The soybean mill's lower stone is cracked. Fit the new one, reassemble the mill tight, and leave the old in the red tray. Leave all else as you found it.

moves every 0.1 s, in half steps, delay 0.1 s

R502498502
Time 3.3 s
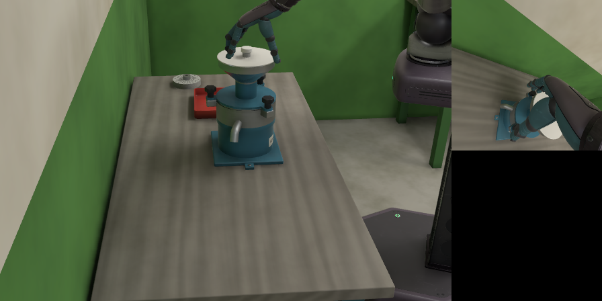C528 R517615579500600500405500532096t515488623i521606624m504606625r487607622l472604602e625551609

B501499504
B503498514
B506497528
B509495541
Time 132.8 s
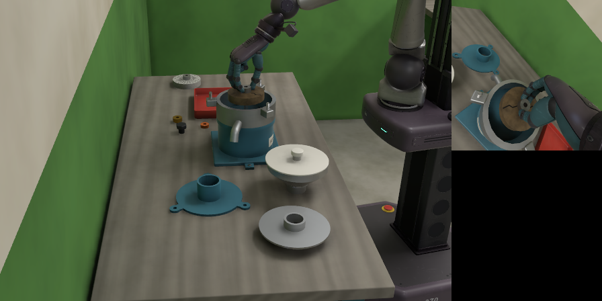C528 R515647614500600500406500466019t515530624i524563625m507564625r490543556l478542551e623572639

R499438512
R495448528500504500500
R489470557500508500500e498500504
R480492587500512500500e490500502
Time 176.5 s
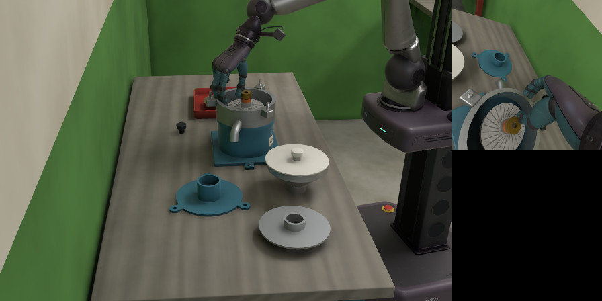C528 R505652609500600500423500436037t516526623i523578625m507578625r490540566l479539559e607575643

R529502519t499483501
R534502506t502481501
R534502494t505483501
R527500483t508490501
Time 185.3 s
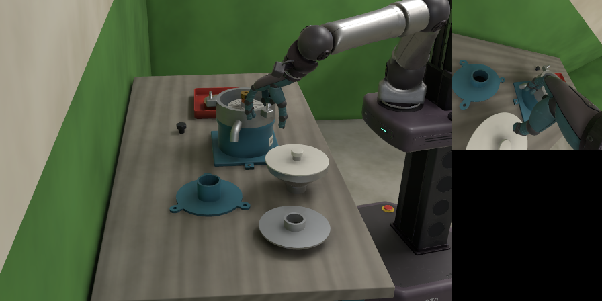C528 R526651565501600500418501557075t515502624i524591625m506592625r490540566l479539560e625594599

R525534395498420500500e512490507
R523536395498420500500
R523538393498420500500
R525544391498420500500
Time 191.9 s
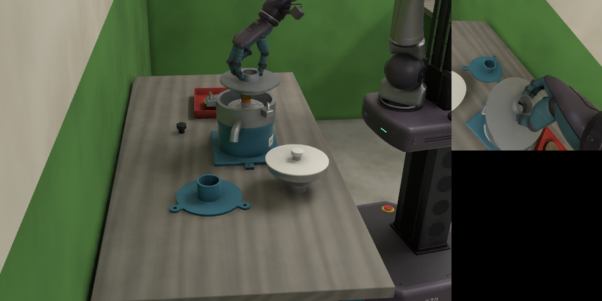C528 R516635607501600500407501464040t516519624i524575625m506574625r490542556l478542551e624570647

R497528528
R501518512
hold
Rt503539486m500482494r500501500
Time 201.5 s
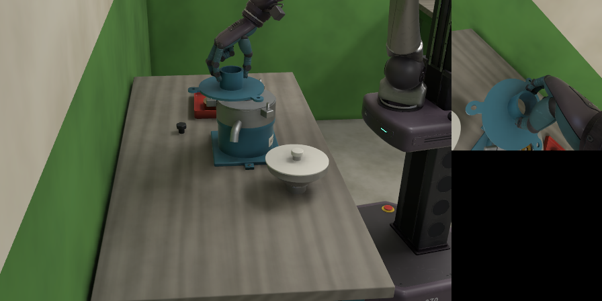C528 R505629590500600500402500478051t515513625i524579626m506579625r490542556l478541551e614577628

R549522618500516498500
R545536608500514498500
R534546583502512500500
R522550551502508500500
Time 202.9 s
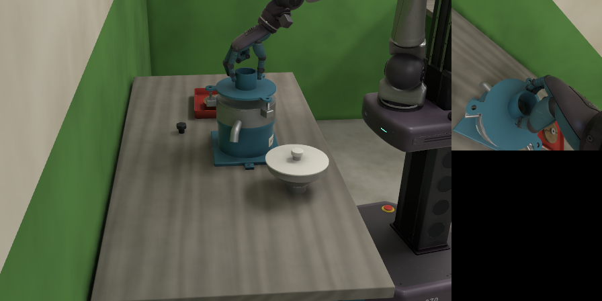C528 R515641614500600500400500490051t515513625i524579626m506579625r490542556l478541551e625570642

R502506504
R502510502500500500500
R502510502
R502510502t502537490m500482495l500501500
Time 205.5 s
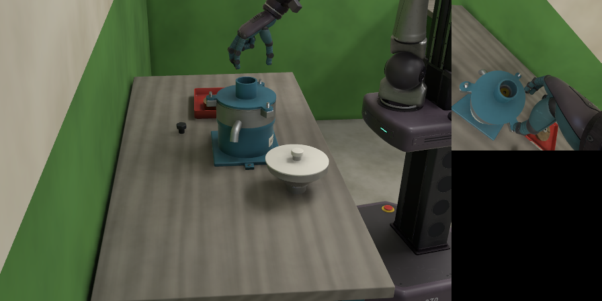C528 R521637630501600500403501475075t515502624i524592626m506592625r490541564l478540558e631568653

R547570612500464502500
R543582606500462502500r500499501l501500501
R541590598500462502500l500499501
R536600590500462500500
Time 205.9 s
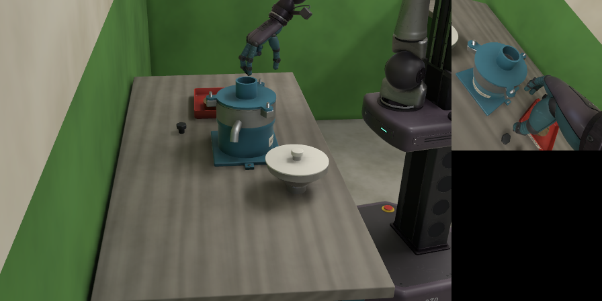C528 R528649649501600500411500455075t515502624i524592626m506592625r490540566l479540559e634568659

R534608581500464500500e418510456
R527614567500466502500
R522616553500470502500
R514606535500476502500
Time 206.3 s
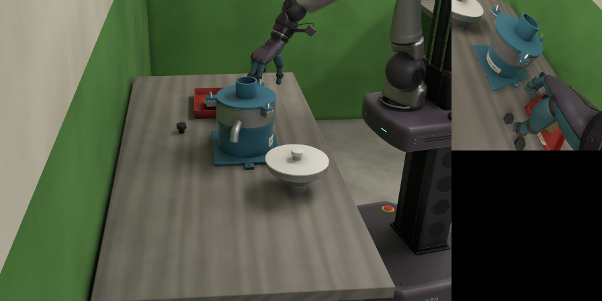C528 R533668662501600500422500438075t515502624i524592626m506592625r490540566l478539560e622569652

R509588520500482500500
R504554508
hold
R502506502
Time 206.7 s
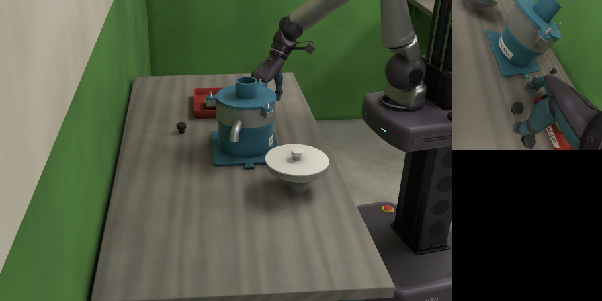C528 R534682666501600500428500430075t515502624i524592626m506592625r490540566l478539560e606574649

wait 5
R502498500
hold
hold
R502514500t500504500i500496500m500495500
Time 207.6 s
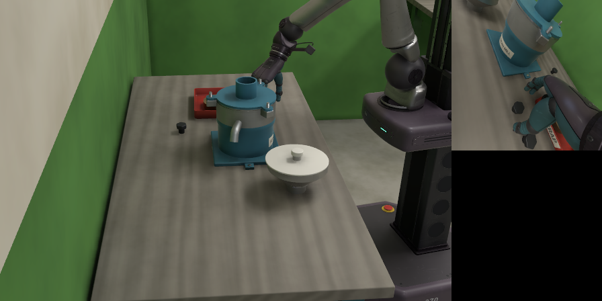C528 R534683666501600500428500430075t515502624i524592626m506592625r490540566l478539560e606574649

R502526502
R502536502t500504500i500496500m500495500
R502534502t500504500i500496500m501495500
R502522502t500504500i500496500m501495500
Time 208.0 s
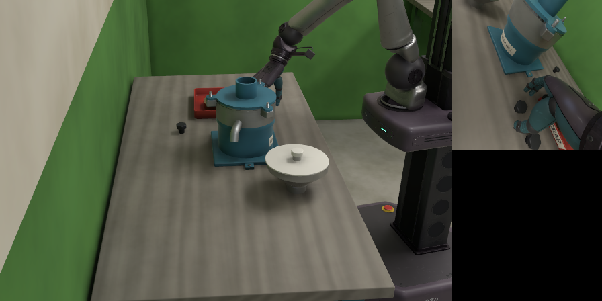C528 R534687666501600500429500430066t515506624i524588626m506586625r490540566l478539560e603575649

R502510502t500504500i500496500m500495500
Rt500504500i500496500m500495500
Rt500504500i500496500m500495500
Rt500504500i500495500m500495500
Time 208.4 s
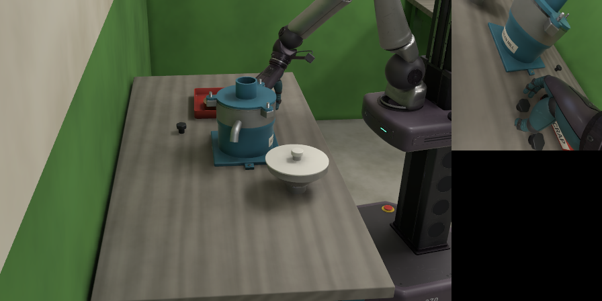C528 R534689666501600500428500430055t515511624i524582626m506580625r490540566l478539560e600576649

Rt500504500i500495500m500495500
Rt500504500i500495500m500495500
Rt500504500i500494500m500495500
Rt500504500i500494500m500495500
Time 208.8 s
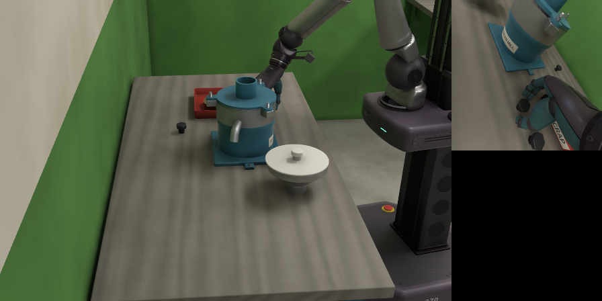C528 R534689666501600500428500430044t515516624i524576626m506573625r490540566l478539560e600576649

Rt500504500i500494500m500495500
Rt500505500i500494500m500495500
Rt500505500i500494500m500495500
Rt500505500i500494500m500495500
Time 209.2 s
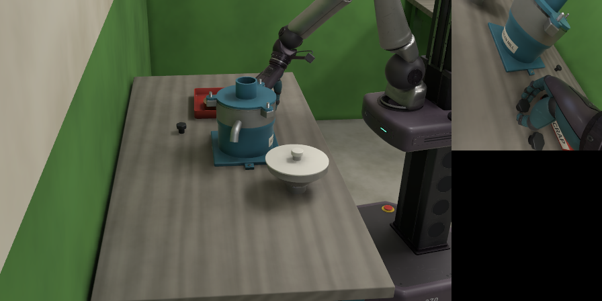C528 R534689666501600500428500430031t515521625i524568626m506567626r490540566l478539560e600576649

Rt500505500i500494500m500494500
Rt500501500i500498500m500499500
Rt500510498i499496498m500497498r500500499l501500499
Rt501518495i498493497m499493496r500500497l501500497
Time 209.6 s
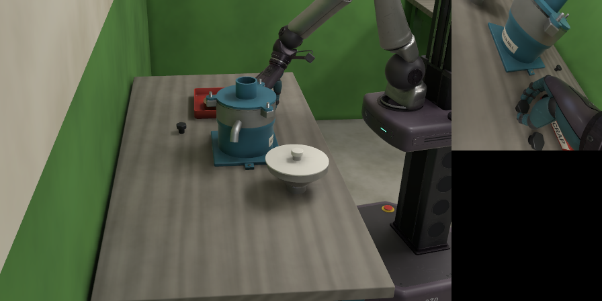C528 R534689666501600500428500430027t515522625i524564626m506564626r490540566l478539560e601576649

Rt502524493i498490496m499490495
Rt502522494i498489497r500500497l501501497
Ri498488497m500489496r500500497l501501497
hold
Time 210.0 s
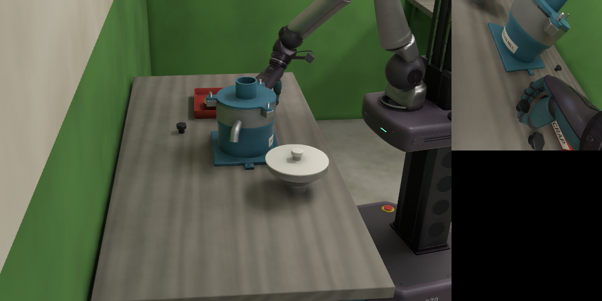C528 R534689666501600500428500430024t515525624i524564625m506563625r490540562l479539556e600576649

Rr500500497l500500498
R502488502
R502468500500498502500t502522494r500501497l500500498e524490495
R500438498500492502500
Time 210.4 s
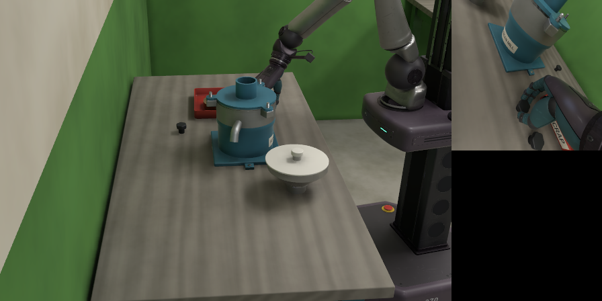C528 R534688666501600500428500430024t515525624i523563626m506563625r490540559l479540553e601576649

R500408492500484500500
R499388484500476500500i499489496r500501499l500501499
R499380474500470500500
R498380458500466500500
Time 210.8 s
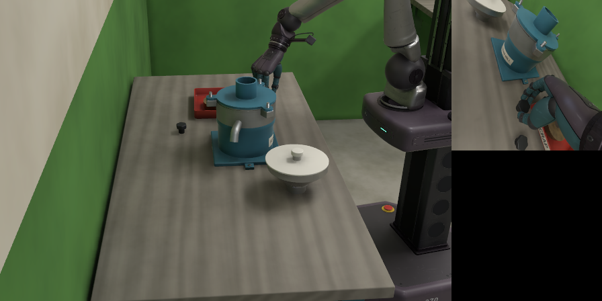C528 R534673664500600500436500423024t515525624i524563625m506563625r490541557l478540552e610572650

R495386444500462500500r500501499l500501499
R493394430500460498500
R492402418500458498500
R492412406500456500500
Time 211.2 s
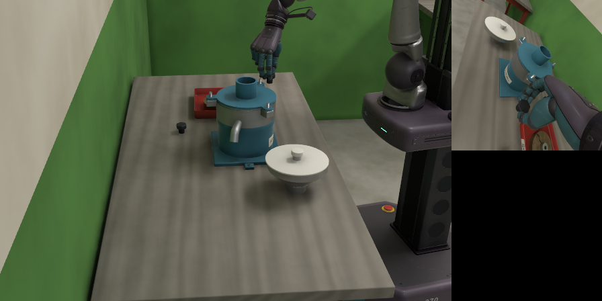C528 R533653654500600500455500411023t515525624i524563625m506563625r490542556l478541551e619570652

R491424396500454500500e491504480
R489436390498454500500
R489446384498454500500
R488456380498456500500
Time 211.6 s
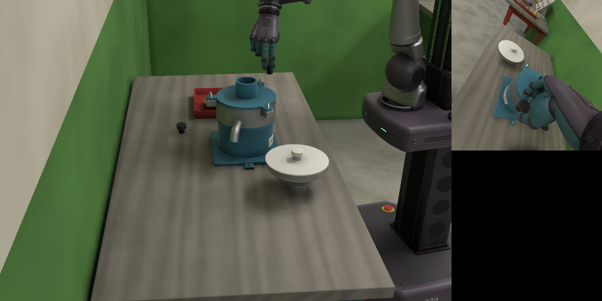C528 R532640636500600501481501402023t515525624i524563625m506563625r490542556l478542551e619570650

R488466376500458500500
R488480374500460500500
R488490374500462500500
R488504380498466500500e452528450
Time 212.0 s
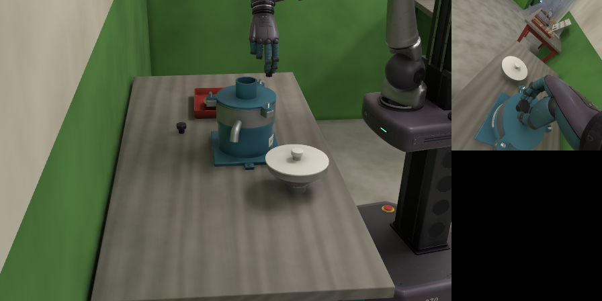C528 R530635614500600501506501400023t515525624i524563625m506563625r490542556l478542551e613572644

R489520390498470500500
R492534414498478500500
R496542448498486500500
R499536478498492500500
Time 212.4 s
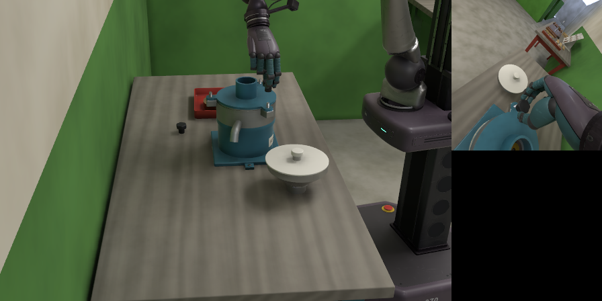C528 R528639596500600501523501403023t515525624i524563625m506563625r490542556l478542551e605577636

R502522494
hold
hold
hold
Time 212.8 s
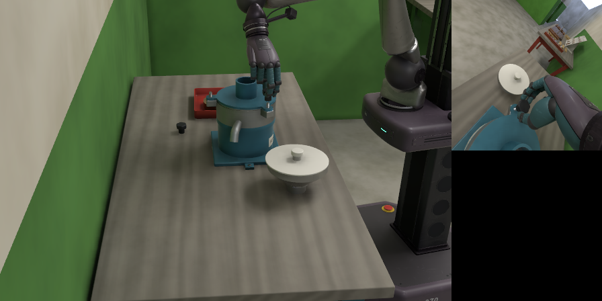C528 R528643594500600500525500403023t515525624i524563625m506563625r490542556l478542551e603579634

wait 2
R500498504
R500498506
Rt503523493r499501499
hold
R502498502
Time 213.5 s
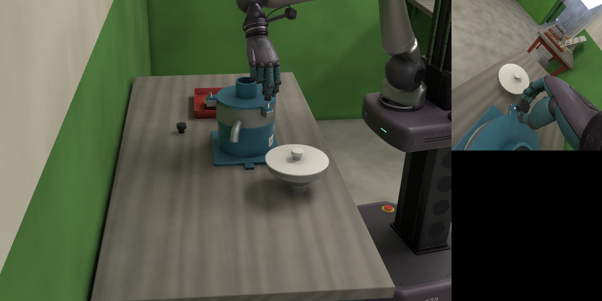C528 R528643594500600500525500403023t515525624i524563625m506563625r490543556l478542551e603579634

hold
hold
R502500500
R504502498
hold
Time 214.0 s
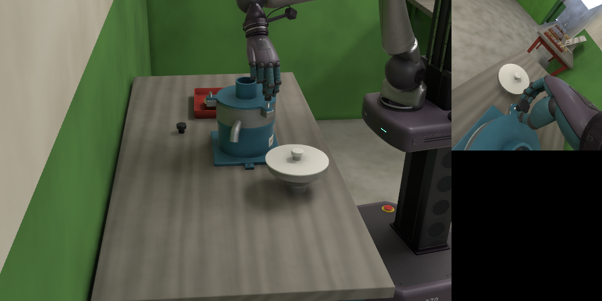C528 R528643594500600500525500403023t516525624i524563625m506563625r490543556l478542551e603579634

hold
R502502502
R502508502
R502512502
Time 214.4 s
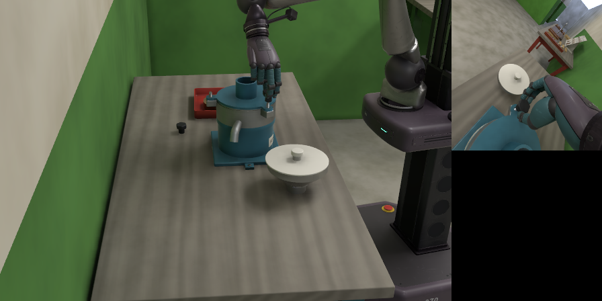C528 R528644593500600500525500403023t516525624i524563625m506563625r490543556l478542551e603578634

R502514502
R502512502
R502512502500506500500
R502508502500536500500
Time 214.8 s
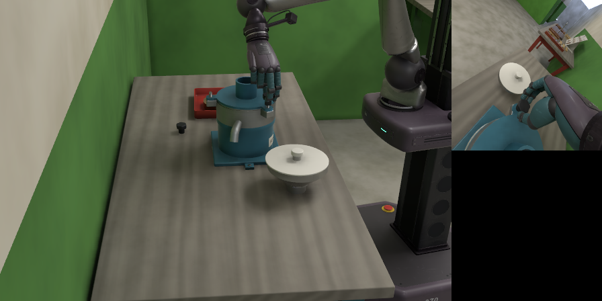C528 R529646593500600500525500403023t516525624i524563625m506563625r490543556l478542551e603579634

R502504502500570500500
R504500502500594500500
R504500502500604500500e589468520
R504502502500606500500
